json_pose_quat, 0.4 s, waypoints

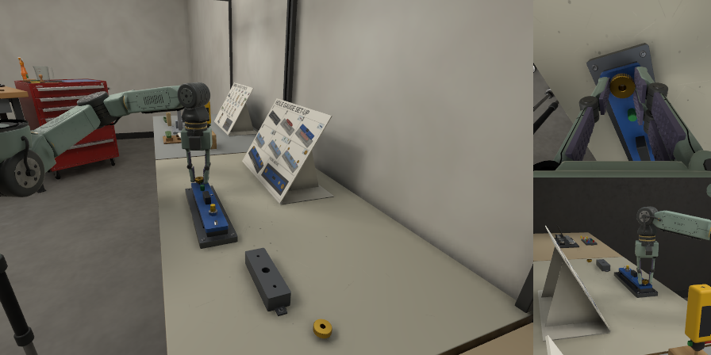R 673 17 867, 0 0 -100, 90 -44 0, 28. Camera 425 -815 1206, 47 80 -37, 86 -50 2
{"arm": {"position": [0.673, 0.017, 0.867], "rotation": [0.001, -0.848, -0.530, 0.001], "gripper": 0.028}}

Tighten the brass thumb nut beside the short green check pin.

{"arm": {"position": [0.673, 0.016, 0.867], "rotation": [0.002, -0.995, -0.103, 0.000], "gripper": 0.019}}
